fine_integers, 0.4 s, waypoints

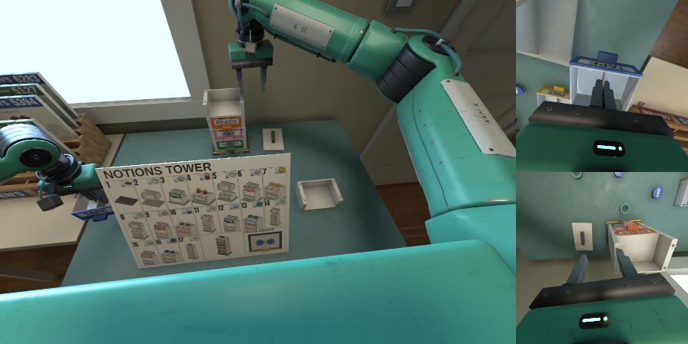R 672 -43 265, 1 0 -100, -11 99 0, 56. L 419 401 112, 0 0 -100, -12 99 0, 2. Base. Head -6 54. Camera 127 -5 587, 58 -6 -81, -10 -99 0
67218,-4321,26548,-1733,31257,5,5557,41870,40109,11235,1844,-31341,16,193,0,0,0,-1052,9438

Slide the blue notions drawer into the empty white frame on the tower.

56762,-10857,17889,-7908,30387,-24,5557,51659,32743,22042,1316,-31403,60,0,1,-7,9,-1039,9439
